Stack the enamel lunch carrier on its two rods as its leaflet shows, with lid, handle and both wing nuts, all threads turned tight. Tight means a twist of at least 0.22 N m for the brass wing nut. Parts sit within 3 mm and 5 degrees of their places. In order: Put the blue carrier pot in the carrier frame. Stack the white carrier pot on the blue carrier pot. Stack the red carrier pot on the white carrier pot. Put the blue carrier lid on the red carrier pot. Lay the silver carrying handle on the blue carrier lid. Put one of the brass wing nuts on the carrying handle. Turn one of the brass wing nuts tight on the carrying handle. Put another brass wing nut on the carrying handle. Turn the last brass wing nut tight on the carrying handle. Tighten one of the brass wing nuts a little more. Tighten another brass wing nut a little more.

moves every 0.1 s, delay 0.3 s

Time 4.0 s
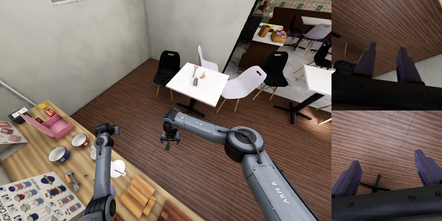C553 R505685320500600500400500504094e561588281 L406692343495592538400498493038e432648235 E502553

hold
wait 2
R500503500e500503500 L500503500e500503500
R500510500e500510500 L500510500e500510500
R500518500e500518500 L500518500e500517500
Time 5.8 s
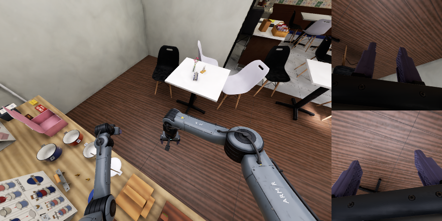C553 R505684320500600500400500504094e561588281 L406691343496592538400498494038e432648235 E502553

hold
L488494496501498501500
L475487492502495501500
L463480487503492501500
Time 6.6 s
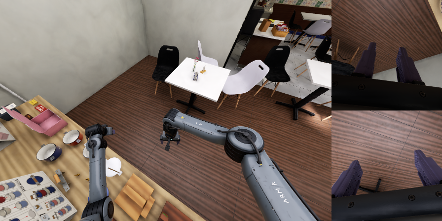C553 R505685320500600500400500504094e561588281 L391683338489590542402496483038e429649232 E502553

L448484482504490503500
L447489482505490503500
L446493481505490502500
L446496481504490502500
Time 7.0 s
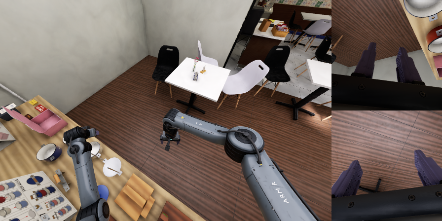C553 R505685320500600500400500504094e561588281 L372675332481588544405495469038e426649231 E502553

L445499481504489503500
L445503480504489503500
R500500500 L447506480504489502500
L448512482505489502500
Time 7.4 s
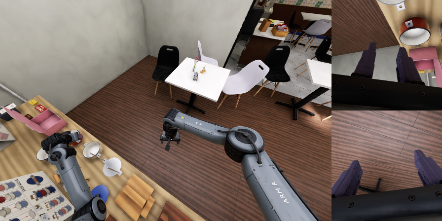C553 R505685320500600500400500504094e561588281 L345672322469583547412495452038e421648232 E502553

L450520482505489503500
L454528482504489503500
L457533484504490503500
L459536485504490503500
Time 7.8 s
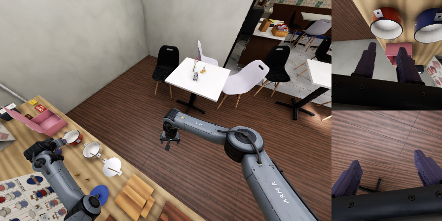C553 R505685320500600500400500504094e561588281 L324676315461579547420496440038e417646234 E502553

L460537485504489502500
L462537485504490502500
L465534487504491502500
L474526490503493502500
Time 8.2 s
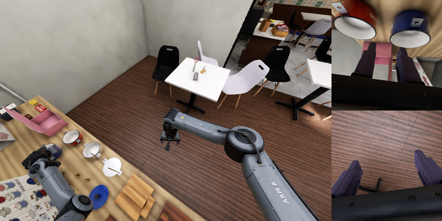C553 R505685320500600500400500504094e560588281 L303693307450574544433498426038e406643235 E502553

L484517493502495502500
L493509497
L498503499500499500500
hold
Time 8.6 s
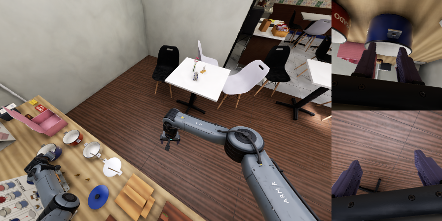C553 R505685320500600500400500504094e561588281 L291705303443571542441500419038e396638236 E502553

hold
L500509500
L499517499
L499519499
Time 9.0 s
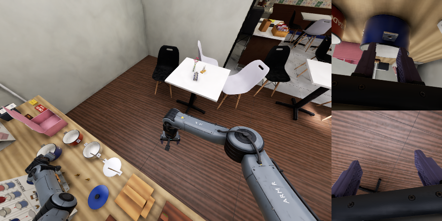C553 R505685320500600500400500504094e560588281 L290705303443571541441500419038e395637237 E502553

L500517500
L500510500
hold
hold
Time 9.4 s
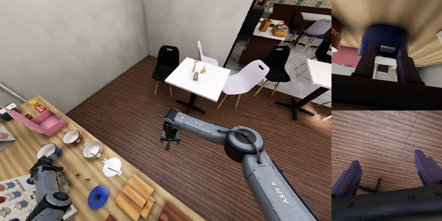C553 R505685320500600500400500504094e560588281 L290712302443571541441500419038e392634237 E502553

L501500500500500500462
hold
hold
hold
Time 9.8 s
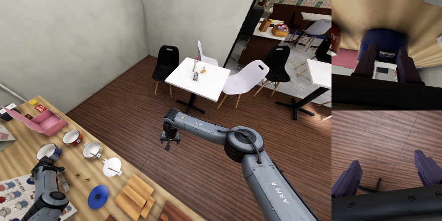C553 R505685320500600500400500504094e560588281 L290714302443571542441500419038e390633238 E502553

hold
hold
hold
hold
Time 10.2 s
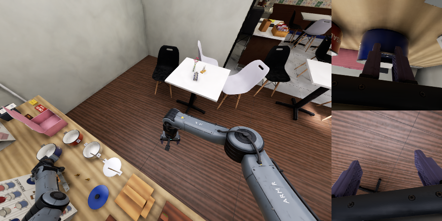C553 R505685320500600500400500504094e560588281 L290714302443571542441500419024e390633238 E502553

L499487500
L499471500
L499457501e523515498
L499450501e521512500
L499449501
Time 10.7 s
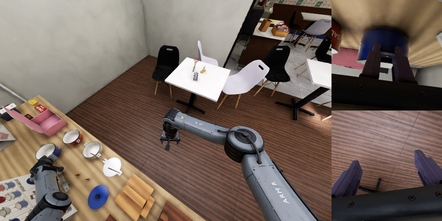C553 R505685320500600500400500504094e560588281 L290708302443571541441500419024e394636237 E502553

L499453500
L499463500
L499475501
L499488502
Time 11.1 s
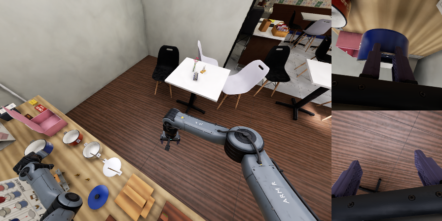C553 R505685320500600500400500504094e560588281 L290689302443571541441500419024e400639237 E502553

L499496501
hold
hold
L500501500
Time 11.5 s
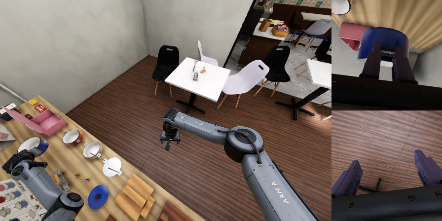C553 R505685320500600500400500504094e560588281 L290680302443571541441500419023e401640237 E502553

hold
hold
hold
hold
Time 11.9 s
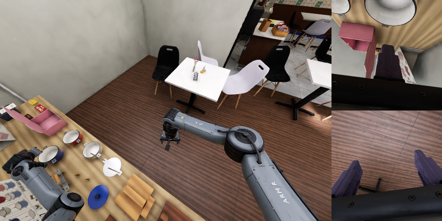C553 R505685320500600500400500504094e560588281 L290681302443571541441500419000e401640237 E502553

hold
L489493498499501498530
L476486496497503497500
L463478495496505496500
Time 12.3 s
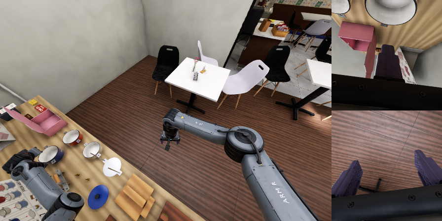C553 R505685320500600500400500504094e560588281 L290680302443571541441500419000e401640237 E502553

L461476494496505494500
L468479495497504495500
L478486496498503497500
L490495498498501498500
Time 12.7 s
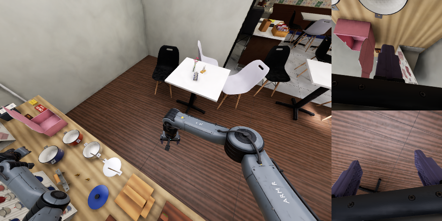C553 R505685320500600500400500504094e560588281 L278674301448575541437499422000e390633238 E502553

L497498499499500499500
hold
hold
L500501500
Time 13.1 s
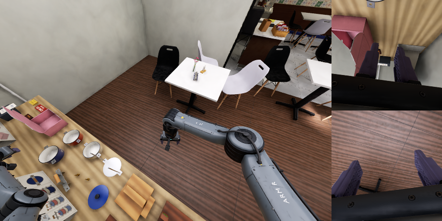C553 R505685320500600500400500504094e561588281 L270669300453579540435500424030e378621239 E502553

R500504500e500504500 L500504500e501504500
R500510500e500510500 L500510500e501510501
R500516499e500517500 L500517500e500517500
R500521500e500521500 L500522500e500521500
R500527500e499524499 L500526500e500522500
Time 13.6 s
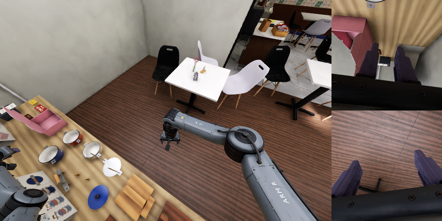C553 R505685320500600500400500504094e560589281 L270669300453579540435500424030e378622240 E502553

R500526500e499524499 L500525500e500521500
R500523500e500522500 L500523500e500521499
R500520500e500520500 L500520500e500521499
R500520500e500520500 L500520500e500521500
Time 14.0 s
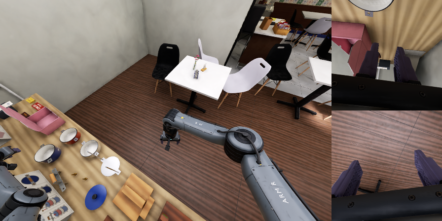C553 R505686320500600500400500504094e560590281 L270670300453579540435500424030e378622240 E502553

R500520500e500521500 L500521500e500521500
R500521500e500521500 L500521500e500521500
R500520500e500521500 L500520500e500521500
R500520500e500521500 L500520500e500521500
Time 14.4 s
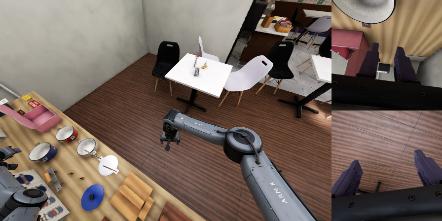C553 R505686320500600500400500504094e560589281 L270670300453579540435500424030e377621239 E502553

R500520500e501520500 L500519500e500521500
R500516500e501518501 L500516500e501521501
R500509500e502512501 L500510500e501516501
Le500506500
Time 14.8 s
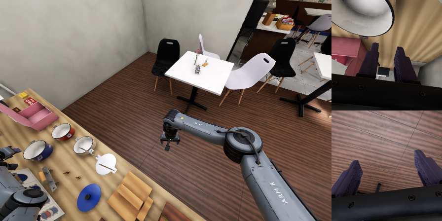C553 R505686320500600500400500504094e560589281 L270670300453579540435500424030e377621239 E502553

hold
hold
hold
hold
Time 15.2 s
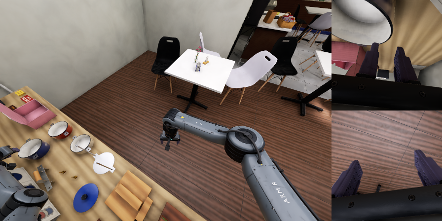C553 R505684320500600500400500504094e561588281 L270668300453579540435500424030e378621240 E502553

L500500500 E505500
E524500
E554501
E588501
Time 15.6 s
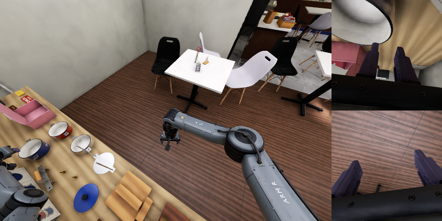C553 R505685320500600500400500504094e560588281 L270669300453579540435500424030e378621240 E502553

E616501
E633501
E637502
E626502
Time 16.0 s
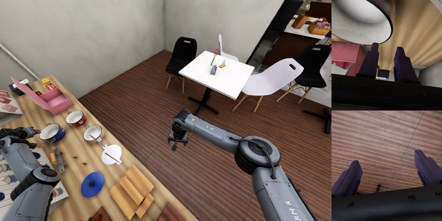C553 R527685315500600500404500529094e571588264 L294668355465579551418500443030e384621270 E517553

E602501
E568501
hold
hold
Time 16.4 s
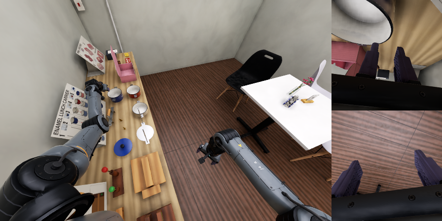C554 R568684285500600500436500577094e577588218 L395668446498579562400500497030e423621326 E550554

hold
hold
hold
hold
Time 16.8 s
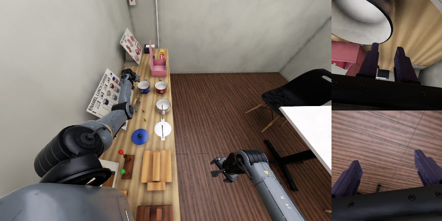C554 R576684273500600500450500587094e574588205 L433668460509579561401500514030e440621337 E560554

L500501500
L500508500
L499515500
L499517499
L500517500
L500517500
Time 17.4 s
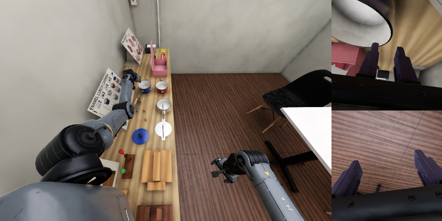C554 R576684272500600500450500587094e573588205 L434671460509579561401500515030e441621337 E560554

L500515500
L500509499
hold
L500500500
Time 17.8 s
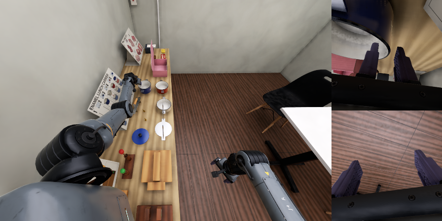C554 R576684272500600500450500587094e573588205 L434679460509579561401500515030e439619338 E560554

L500500500500500500470
hold
hold
hold
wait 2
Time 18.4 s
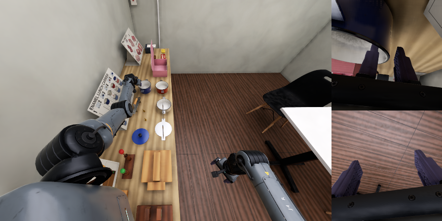C554 R576684272500600500451500587094e573588205 L434680460509579561401500515030e439619338 E560554

hold
hold
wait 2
L500485500500499499500
L498469498500497499500
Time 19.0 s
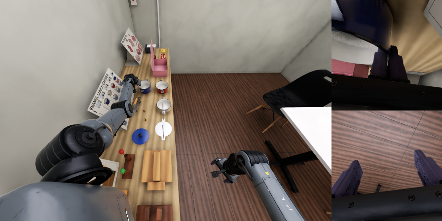C554 R576684272500600500450500587094e573588205 L434680460509579561401500515008e439619338 E560554

L493457490500493500500
L489452481500489500500
L486451474500488500500
L485452472500488500500
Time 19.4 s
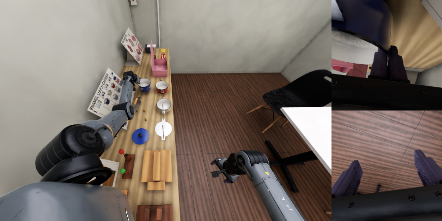C554 R576684272500600500451500587094e573588205 L433671459507579561401500512008e440622337 E560554

L484453472500487499500
L484453472500487499500
L485454472500488500500
L486458474500489500500
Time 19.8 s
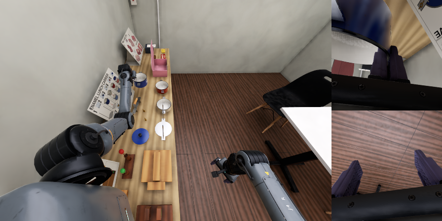C554 R576684272500600500450500587094e573588205 L427650447496579561400499494008e441631328 E560554

L490469481500492499500
L493479488501495499500
L497489494501497500500
hold
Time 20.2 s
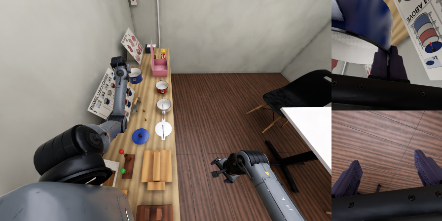C554 R576684272500600500450500587094e573588205 L420632436486579560403500477008e431633325 E560554

hold
hold
L500499501500500499500
L500498501
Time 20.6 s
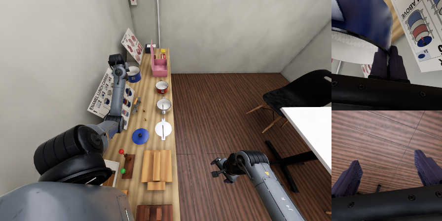C554 R576684272500600500450500587094e573588205 L419628433483579560404500473008e427632325 E560554

R500495500e500495500 L500493500e500494501
R500487500e500487500 L500486500e500486500
R501480501e500480500 L500480500e500480500
R501478501e500479500 L500478500e500479500
R500480500e500480500 L500480500e500480499
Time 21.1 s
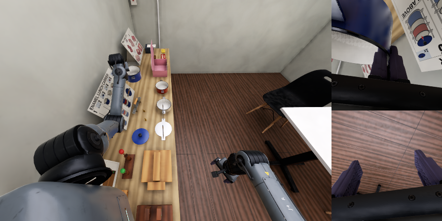C554 R576684272500600500450500587094e573588205 L419628433484579559404500473008e427632325 E560554

R499487500e499485500 L500486500e500485499
L500494500
R500500500
hold
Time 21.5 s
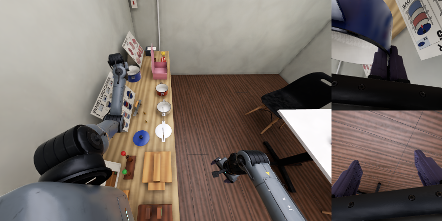C554 R577684272500600500451500587094e574588205 L419627433484579559404500473008e427632325 E560554

hold
hold
B500499499
B497493497
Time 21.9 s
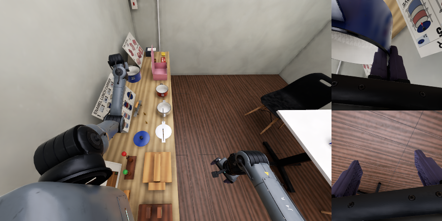C554 R577685272500600500450500587094e573588205 L419628433484579559404500473008e427632325 E560554

B493484493
R500500497 B489474488
B486465483
B482457479
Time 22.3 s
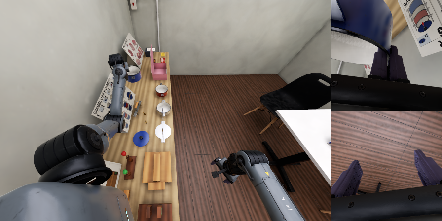C554 R577685273500600500450500587094e573588206 L419627434484579560404500473008e427632325 E560554

B479451476
B477445474
B476442472
B475440471
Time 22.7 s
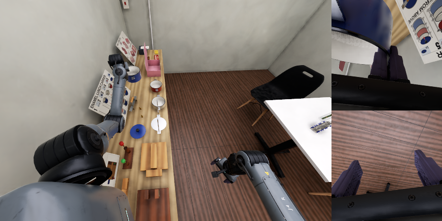C554 R577684272500600500451500587094e573588209 L419628433484579559404500473008e426632327 E560554

B474440471
B474441472
B476444473
B478448475
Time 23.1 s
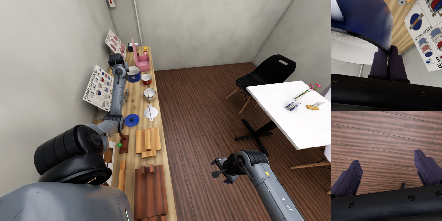C554 R577684272500600500451500587094e573588210 L419628433484579559404500473008e425632328 E560554

B481454478
B484461481
B487469485
B491479490
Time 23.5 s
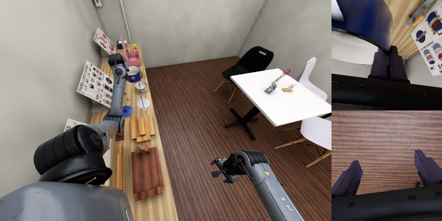C554 R577685272500600500451500587094e573588209 L419628433484579559404500473008e426632328 E560554

B495488494
hold
hold
hold
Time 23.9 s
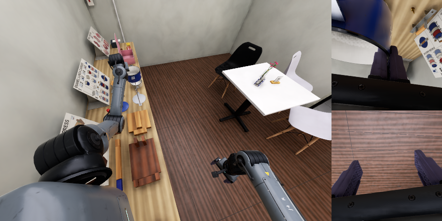C554 R577685272500600500450500587094e573588206 L419628433484579559404500473008e427632326 E560554

hold
hold
hold
hold
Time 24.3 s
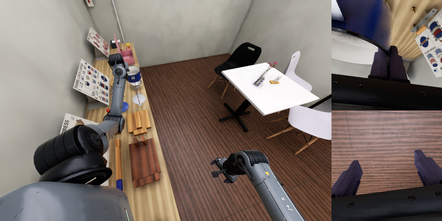C554 R576685272500600500450500587094e573588205 L419628433484579560404500473008e427632325 E560554

L499512500
L497527500500499500500
L496539499
L496543500500499500500
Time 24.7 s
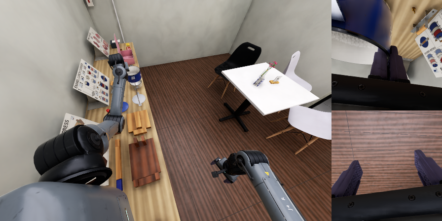C554 R576685272500600500450500587094e573588205 L419628433484579560404500473008e427632325 E560554

L497536500
L498524500
L499511500
hold
